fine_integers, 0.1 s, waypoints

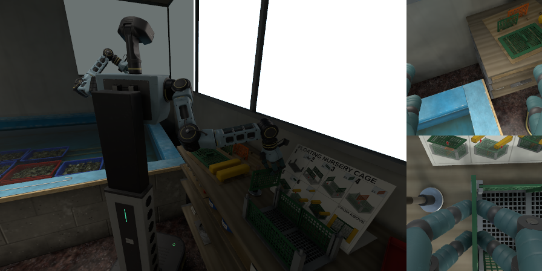R -26 -694 223, 24 -27 -93, -82 -58 -4, 0, tips 18 -7 131, 19 8 131, -19 8 131, -19 -7 131. L 492 275 589, 37 -71 -60, -93 -33 -17, 112, tips 19 66 131, 19 -66 131, -19 -66 131, -19 66 131. Base. Camera -798 -545 641, 92 21 -34, 23 -97 2
-2593,-69424,22292,26244,-13741,5241,0,1844,-704,13062,1857,773,13077,-1857,846,13088,-1857,-657,13051,49189,27488,58877,19957,-15335,11361,11170,1857,6611,13103,1857,-6616,13100,-1857,-6616,13100,-1857,6615,13100,0,0,0

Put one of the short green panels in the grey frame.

-2539,-69453,20253,26248,-13749,5234,0,1856,286,12637,1857,-748,12305,-1857,-741,12328,-1857,630,12426,49167,27490,58885,19953,-15332,11359,11170,1857,6612,13103,1857,-6616,13100,-1857,-6616,13100,-1857,6616,13100,1,-20,-3
